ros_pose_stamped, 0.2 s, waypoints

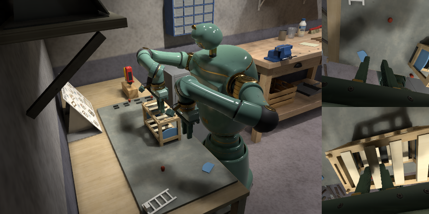R 449 23 167, -3 6 -100, 0 -100 -6, 21. L 462 309 199, 0 0 -100, 0 -100 0, 27. Base. Camera 852 991 763, -33 -81 -48, -91 41 -7
right_pose: {position: {x: 0.4494, y: 0.0230, z: 0.1669}, orientation: {x: -0.999, y: 0.002, z: 0.015, w: 0.028}}
right_gripper: {position: 0.0208}
left_pose: {position: {x: 0.4619, y: 0.3086, z: 0.1986}, orientation: {x: 1.000, y: -0.002, z: -0.001, w: 0.001}}
left_gripper: {position: 0.0268}
base: {forward: 0.0000, left: 0.0000, turn_left: 0.000}

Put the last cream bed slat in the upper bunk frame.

right_pose: {position: {x: 0.4495, y: 0.0242, z: 0.1645}, orientation: {x: -1.000, y: 0.002, z: 0.000, w: -0.001}}
right_gripper: {position: 0.0000}
left_pose: {position: {x: 0.4617, y: 0.3086, z: 0.1987}, orientation: {x: 1.000, y: -0.002, z: -0.001, w: 0.001}}
base: {forward: -0.0001, left: -0.0001, turn_left: 0.000}
